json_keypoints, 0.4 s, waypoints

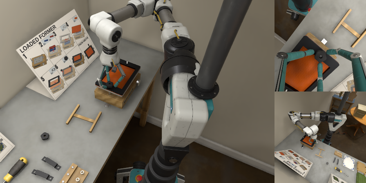R 300 -284 134, 0 0 -100, 99 -15 0, 41, tips 0 -27 199, 23 14 199, -23 13 199. Base. Camera 186 442 930, -2 -66 -75, -99 -7 9
{"arm": {"points": [299.3, -283.8, 254.0, 269.8, -279.3, 133.8, 329.9, -288.4, 134.1], "thumb": [0.0, -26.8, 199.3], "index": [23.1, 13.7, 199.2], "middle": [-23.4, 12.9, 198.8]}, "base": [0.0, 0.0, 0.000]}

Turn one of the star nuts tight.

{"arm": {"points": [299.9, -284.2, 253.6, 275.4, -301.5, 133.4, 324.4, -265.0, 133.7], "thumb": [0.0, -26.6, 199.2], "index": [23.5, 12.9, 199.1], "middle": [-22.2, 13.5, 198.8]}, "base": [-0.1, 0.4, 0.000]}
